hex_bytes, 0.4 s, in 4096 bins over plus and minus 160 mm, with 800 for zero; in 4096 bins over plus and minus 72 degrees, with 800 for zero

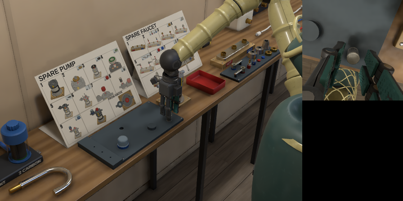R 73 984 1410, 0 100 0, 67 0 74, 36. Camera 1910, 0 55 83, 100 0 0

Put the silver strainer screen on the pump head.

80B8098C6800800800ADE
